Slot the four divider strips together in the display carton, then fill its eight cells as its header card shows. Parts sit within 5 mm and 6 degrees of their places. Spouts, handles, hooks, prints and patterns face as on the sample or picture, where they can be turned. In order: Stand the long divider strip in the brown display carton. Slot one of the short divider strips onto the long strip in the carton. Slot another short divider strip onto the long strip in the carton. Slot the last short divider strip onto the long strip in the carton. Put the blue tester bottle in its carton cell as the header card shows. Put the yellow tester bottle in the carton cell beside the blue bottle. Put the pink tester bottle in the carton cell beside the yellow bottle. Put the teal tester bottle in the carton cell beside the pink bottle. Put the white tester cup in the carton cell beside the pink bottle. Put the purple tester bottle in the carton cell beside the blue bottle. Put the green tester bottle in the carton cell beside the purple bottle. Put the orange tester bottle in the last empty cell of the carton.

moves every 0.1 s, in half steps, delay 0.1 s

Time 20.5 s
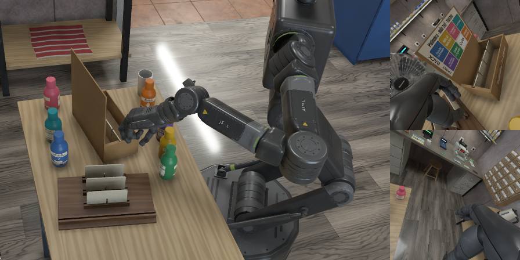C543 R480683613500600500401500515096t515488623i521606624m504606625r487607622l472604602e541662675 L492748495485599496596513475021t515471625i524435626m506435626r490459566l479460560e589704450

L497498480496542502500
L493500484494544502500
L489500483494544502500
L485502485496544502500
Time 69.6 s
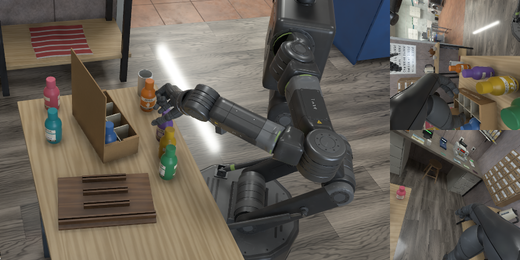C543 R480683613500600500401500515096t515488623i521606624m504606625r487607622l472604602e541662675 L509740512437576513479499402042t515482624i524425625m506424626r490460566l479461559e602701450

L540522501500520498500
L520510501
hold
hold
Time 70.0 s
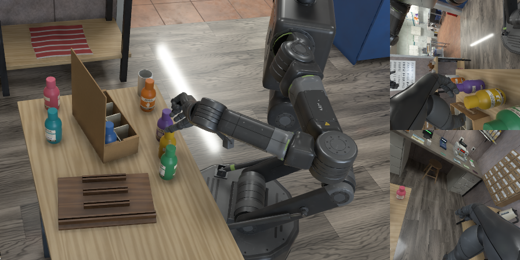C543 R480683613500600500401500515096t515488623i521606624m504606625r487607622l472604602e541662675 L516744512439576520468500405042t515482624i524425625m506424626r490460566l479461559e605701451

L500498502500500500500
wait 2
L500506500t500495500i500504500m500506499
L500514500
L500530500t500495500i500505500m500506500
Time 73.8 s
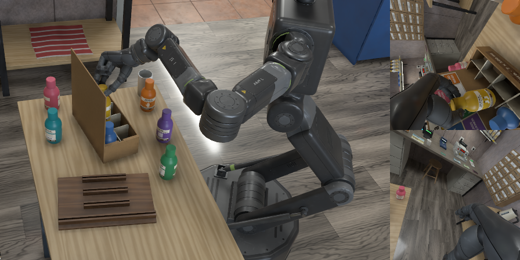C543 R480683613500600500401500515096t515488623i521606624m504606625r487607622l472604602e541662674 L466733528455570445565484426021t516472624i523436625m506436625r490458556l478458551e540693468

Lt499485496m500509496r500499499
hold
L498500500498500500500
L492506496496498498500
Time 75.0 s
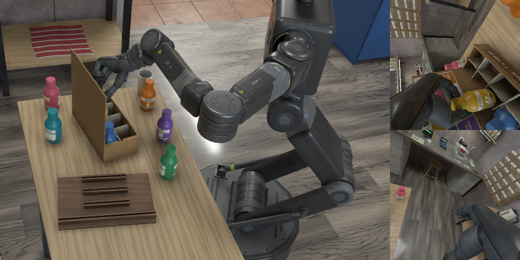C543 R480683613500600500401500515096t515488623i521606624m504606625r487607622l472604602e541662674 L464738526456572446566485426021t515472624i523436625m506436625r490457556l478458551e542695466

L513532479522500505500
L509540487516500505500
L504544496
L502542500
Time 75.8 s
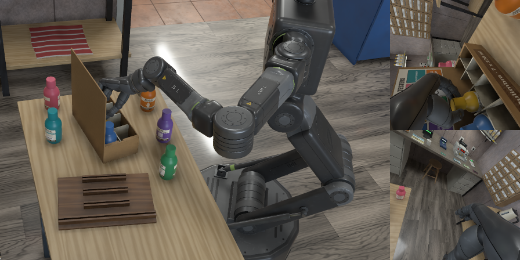C543 R480683613500600500401500515096t515488623i521606624m504606625r487607622l472604602e541662675 L465751523453577456566497425021t515472624i523436625m506436625r490457556l478458551e548700462

hold
hold
Lt499492498i500503499m500504498
L502496502t501500500i500499500m500501500
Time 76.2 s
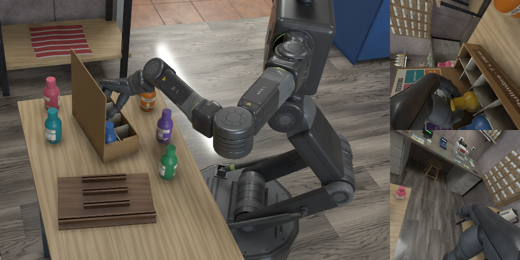C543 R480683613500600500401500515096t515488623i521606624m504606625r487607622l472604602e541662675 L465751523453577456566497425021t515473624i523436625m506436625r490457556l478458551e548700462

Lt500501500m500499500
Lt500501500i500498500m500498500
Lt500501500i500498500m500498500
L502496502t500502500i500497500m500497500
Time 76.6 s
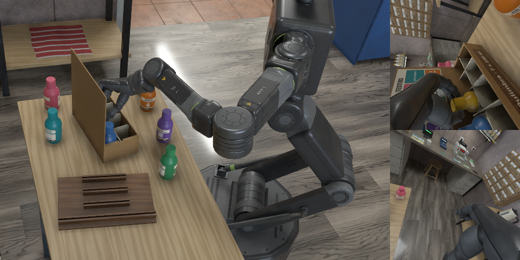C543 R480683613500600500401500515096t515488623i521606624m504606625r487607622l472604602e541662674 L465751523453577456566497425026t515475625i523434625m506434625r490457556l478458551e548700462

L502484502t500508500i500492500m500491500r500501504l501502502
L502468502i500492500l500501503
L502452506t500505500r500502507l501502506e498480500
L501444514498496502500l500500504
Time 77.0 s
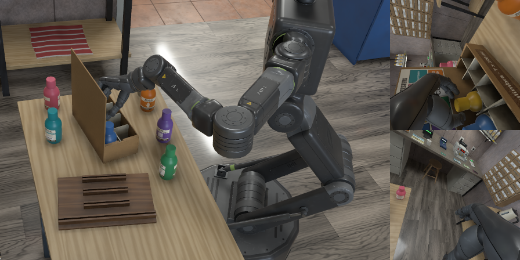C543 R480683613500600500401500515096t515488623i521606624m504606625r487607622l472604602e541662674 L465747523453577456566497425041t515482625i523426625m506425625r490459560l478460554e548699462

L495444540496488504500r500500503l500500502
L490448569494482508500r500500502l500500502
L478454597491476509500r500500502
L467458612489470511500
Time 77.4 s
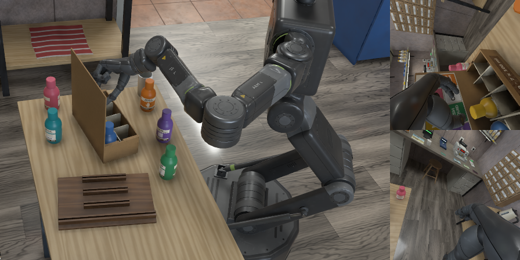C543 R480683613500600500401500515096t515488623i521606624m504606625r487607622l472604602e541662674 L463737533455573449573497432042t515482625i523425625m506425625r490459564l478460558e536697471

L452462617489468511500r500500502l500500501e385484637
L443470613489472511500e403484644
L430486596491478509500e425492634
L417504577494484508500l501501501e444504621
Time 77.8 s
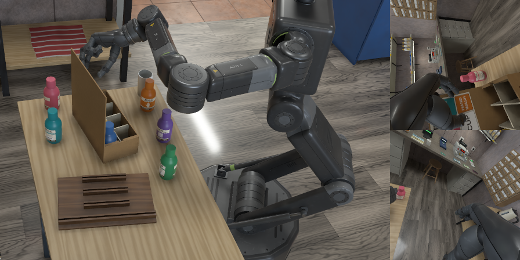C543 R480683613500600500401500515096t515488623i521606624m504606625r487607622l472604602e541662674 L452732554461567437585499447042t515482625i523425625m506425625r490459566l478460559e517694497

L403524548
L396536523
L402548496500500502500
L413550476498498504500
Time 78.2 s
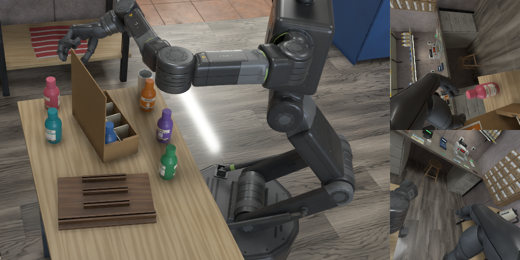C543 R480683613500600500401500515096t515488623i521606624m504606625r487607622l472604602e541662674 L434738560464565433587499451042t515482625i523425625m506425625r490459566l479461560e512698512

L436540468
L460526473500500502500
L481514481
hold
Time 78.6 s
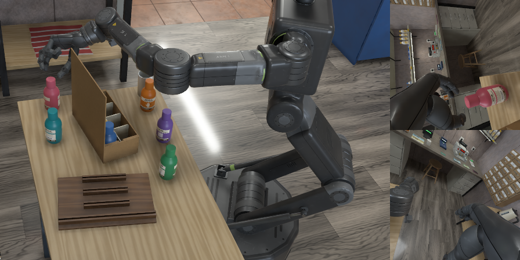C543 R480683613500600500401500515096t515488623i521606624m504606625r487607622l472604602e541662674 L424744555464564433588499452042t515482625i523425625m506425625r490459566l479461560e511701515

hold
hold
L502506500t500496500i500502500m500503500
L500514500t500494500i500504500m500505500
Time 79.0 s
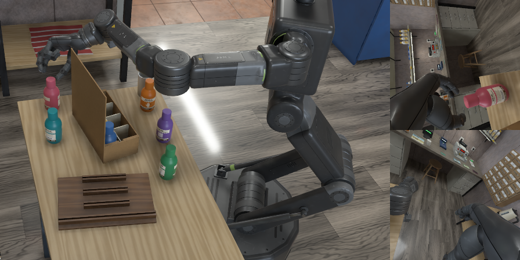C543 R480683613500600500401500515096t515488623i521606624m504606625r487607622l472604602e541662674 L424745555463564433588500452041t515482625i523425625m506425625r490459566l479461560e511702514

L502530500i500504500e499510508
L502538500t500495500i500504500m500505500
L502538500t500495500i500504500m500505500
L502526502t500495500i500504500m500505500
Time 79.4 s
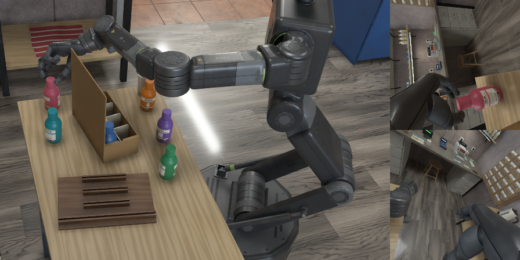C543 R480683613500600500401500515096t515488623i521606624m504606625r487607622l472604602e541662674 L424751555463564433588500452029t515475625i523431625m506432625r490459566l479461560e511704515

L502512502t500494500i500504500m500505500
Lt500499500i500504500m500505500
Li500504500m500500499
Lt501495499i500501500m500502499
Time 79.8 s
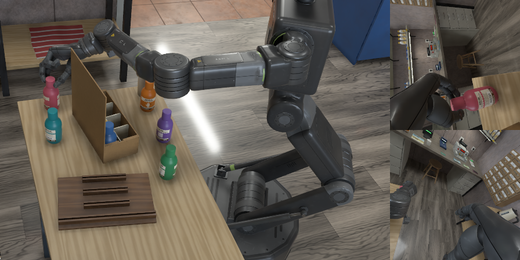C543 R480683613500600500401500515096t515488623i521606624m504606625r487607622l472604602e541662674 L424753555463564433588500452024t514474625i524435625m506435626r490459566l479461560e511705516

Lt501487497i500502499m500504498r500500498l500499498
Lt502482495i499504498m500508497r500500497l500500497
L502494500t502482495i499507498l501500497
L504486502m500509497r500500497l501500497
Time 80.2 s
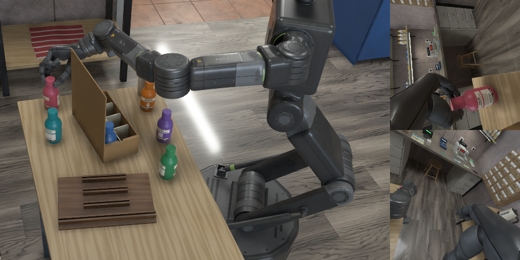C543 R480683613500600500401500515096t515488623i521606624m504606625r487607622l472604602e541662674 L424753555463564433588500452022t515471624i523434625m506435625r490459564l479461557e512705516

L505468508r500500497
L511448515l500500498
L528430528r500500497l500500498
L548418535
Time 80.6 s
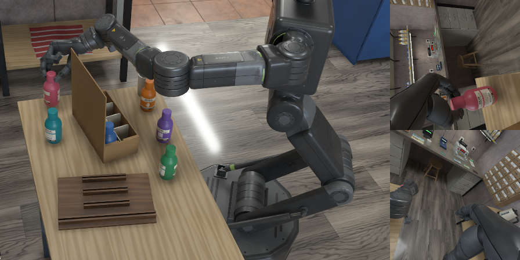C543 R480683613500600500401500515096t515488623i521606624m504606625r487607622l472604602e541662674 L426745558463565433588500452021t515471625i524434625m506435625r491460561l479461554e511702515

L572420531r500500497l500499498e501458484
L589430518e506460470
L597450494e511470457
L594464478498500500500t500484495r499499498l500499499e518482443
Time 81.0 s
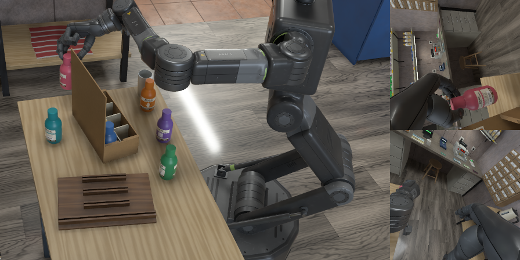C543 R480683613500600500401500515096t515488623i521606624m504606625r487607622l472604602e541662674 L441732561463564433587500451021t515471625i524434625m506435625r491460558l479460552e512695510

L585480457496508498500e525486429
L578490445492516496500
L564500432486524493500
L551506429485530491500r500498499l500499499
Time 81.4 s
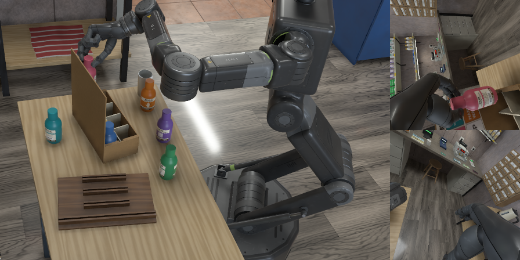C543 R480683613500600500401500515096t515488623i521606624m504606625r487607622l472604602e541662674 L455730552458562434583497444021t515471624i524434625m506435626r490459557l478459551e518693495

L533508430483534491500
L520510439485534491500
L511510457486528493500
L506506474490518495500
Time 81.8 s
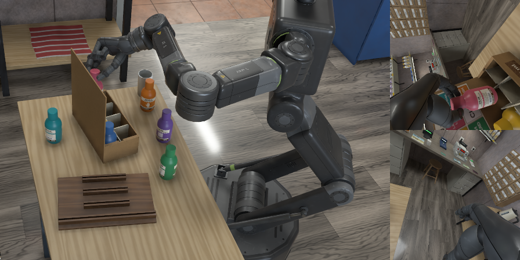C543 R480683613500600500401500515096t515488623i521606624m504606625r487607622l472604602e541662674 L459732540447558438568486428021t515471624i524434625m506435626r490457556l478458551e528693480

L503502490
L502498498498504500500
L502498502
hold
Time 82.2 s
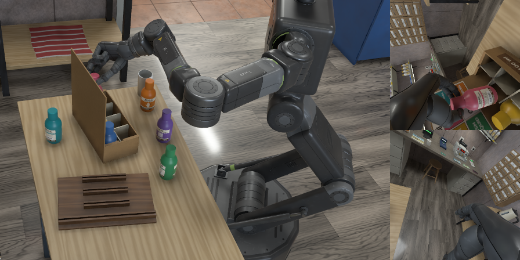C543 R480683613500600500401500515096t515488623i521606624m504606625r487607622l472604602e541662674 L459733539445557439565484426021t515471624i524434625m506435626r490457556l478458551e529693478

hold
L494502494500498498500
L489510489502498496500
L491516491
L498516498
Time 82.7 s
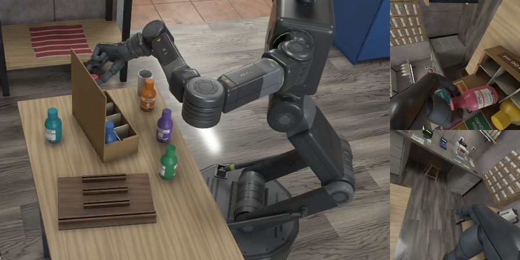C543 R480683613500600500401500515096t515488623i521606624m504606625r487607622l472604602e541662674 L458734538446558439565483426021t515471624i524434625m506435626r490457556l478458551e529694478

L500510506
L499506508
L502506502506500502500
L507512490514500505500
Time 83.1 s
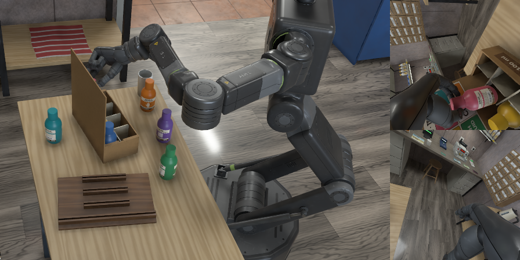C543 R480683613500600500401500515096t515488623i521606624m504606625r487607622l472604602e541662674 L457737538446559439565484426021t515471624i524434625m506435626r490457556l478458551e529695478

L511518479522500505500
L513526477526500506500
L511536483520500505500
L507544490512500505500e515514487
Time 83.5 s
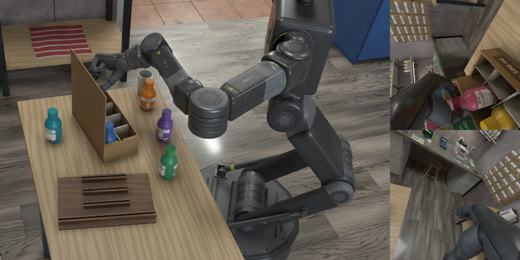C543 R480683613500600500401500515096t515488623i521606624m504606625r487607622l472604602e541662674 L458742535444565448566496425021t515471624i524434625m506435626r490457556l478458551e536699471

L502544498e504514496
L502538502
L502526502t499485496
L502516502
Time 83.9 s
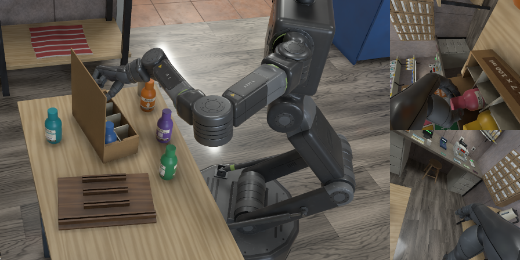C543 R480683613500600500401500515096t515488623i521606624m504606625r487607622l472604602e541662674 L458750534443566450566499425021t515471624i524434625m506435626r490457556l478458551e536702471

hold
L504500502
hold
hold
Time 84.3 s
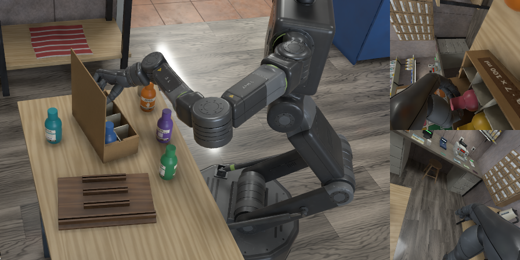C543 R480683613500600500401500515096t515488623i521606624m504606625r487607622l472604602e541662674 L458752534443565450566499425021t514471624i524434625m506435625r490457556l478458551e536702471

hold
L502496502t500492498i500504499m500505498
Lt501500500i501500500m500501500
Lt500501500i500499500m500499500
Lt500501500i499498500m500498500
Lt500501500i499497500m500497500
L502494502t500502500i500497500m500497500
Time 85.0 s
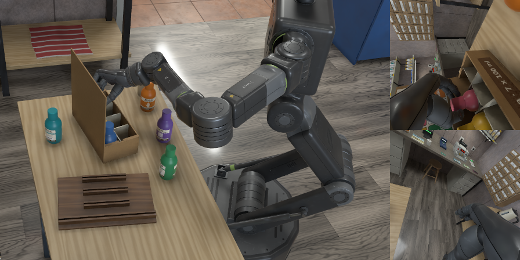C543 R480683613500600500401500515096t515488623i521606624m504606625r487607622l472604602e541662674 L458752534443566450566499425025t514474625i524433625m506434626r490457556l478458551e536702471

L502484502t500508500i500492500m500492500r500501504l500502503
L502470502
L502452502500502500500i500496500r500502507l501502506
L504436502500504500500i500499500l501500504
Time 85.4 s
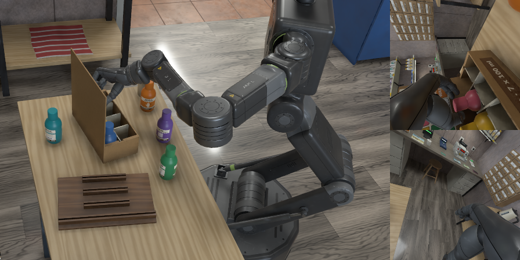C543 R480683613500600500401500515096t515488623i521606624m504606625r487607622l472604602e541662674 L458749534443566450566499425040t514481625i523425625m506426626r490458559l478460553e536701471

L510418503500514500500r500499503l501500502
L514406505500524500500r500500502l500500502
L514392505500532502500r500500502e536456472
L512386503500536502500r500501503
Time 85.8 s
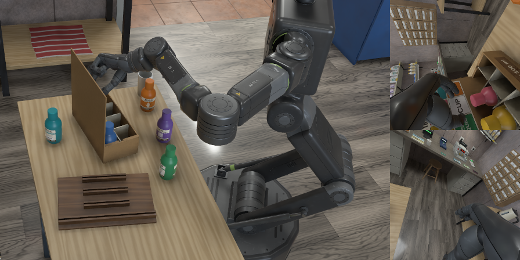C543 R480683613500600500401500515096t515488623i521606624m504606625r487607622l472604602e541662674 L460734535438566456557499418042t514482625i524425625m506425626r490459564l478460557e541694467

L504386498500538500500r500501501l500500501
L493396492500540500500r500501501
L477416483500538500500l501500501
L462436474500536500500
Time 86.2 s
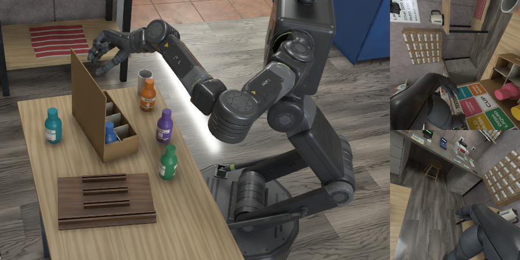C543 R480683613500600500401500515096t515488623i521606624m504606625r487607622l472604602e541662674 L459713534429565473535499406042t514482625i524425625m506425626r490460566l478460559e547688463

L442464462500534500500
L425486453500534502500
L415512447500536502500
L413528446500538502500l500501501
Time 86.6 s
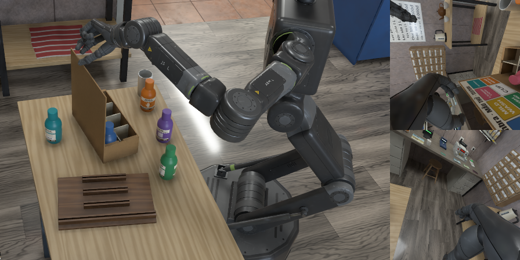C543 R480683613500600500401500515096t515488623i521606624m504606625r487607622l472604602e541662674 L447707527425565489514500401042t514482625i524425625m506425626r490460566l479460559e544689465

L427538451500538502500
L444546462500540502500
L464554474500542502500
L475564482500542502500
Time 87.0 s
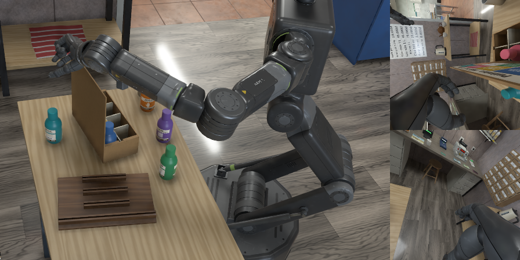C543 R480683613500600500401500515096t515488623i521606624m504606625r487607622l472604602e541662675 L433716519425565509488500401042t514482625i524425625m506425626r490460566l479461560e536695471

L489578489500540502500e459532540
L498590496500538502500
L506594502498534502500
L510588505498528502500
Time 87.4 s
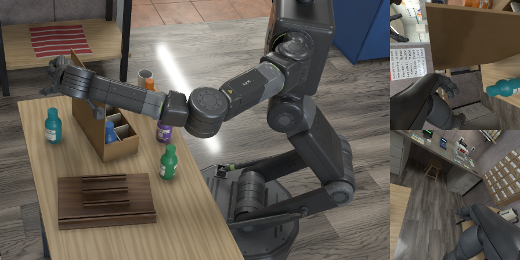C543 R480683613500600500401500515096t515488623i521606624m504606625r487607622l472604602e541662675 L431731518429564529463501407042t514482625i524425625m506425626r490460566l479461560e529702478

L512568505498518500500
L510544505500510500500
L506520504
L504506502
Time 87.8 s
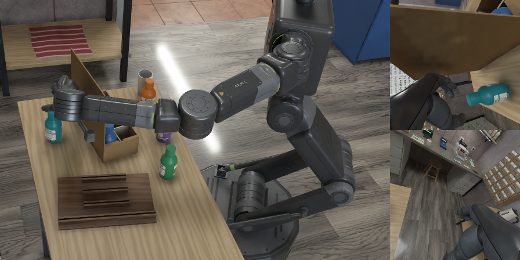C543 R480683613500600500401500515096t515488623i521606624m504606625r487607622l472604602e541662675 L432743519433564536453500412042t514482625i524425625m506425626r490460566l479461560e527706481

hold
hold
hold
L504504502t501496499i500502500m500504499
L504514502t501494499i500504500m500506499
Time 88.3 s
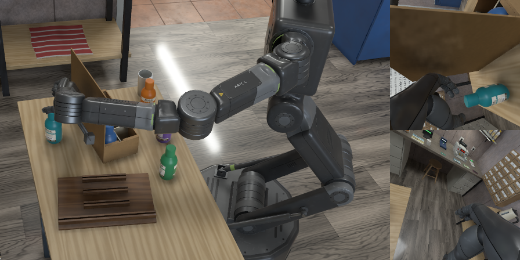C543 R480683613500600500401500515096t515488623i521606624m504606625r487607622l472604602e541662675 L433744519433564537452500412042t514482625i524425625m506425626r490460566l479461560e527707482

L504530500t500494500i500504500
L502540500i500504500m500504500
L502538502t500497500i500504500m500504500
L502526502t500496500i500504500m500504500
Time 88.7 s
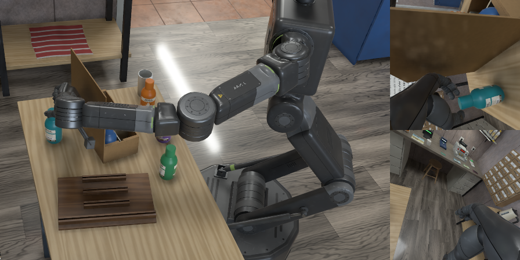C543 R480683613500600500401500515096t515488623i521606624m504606625r487607622l472604602e541662675 L433750519433564537452500412030t515476624i524430625m506431625r490460566l479461560e527710483

L504512502t500496500i500504500m500504500
Lt500499500i500504500m500504500
Lt500501500i500504500m500499500
Li500505500
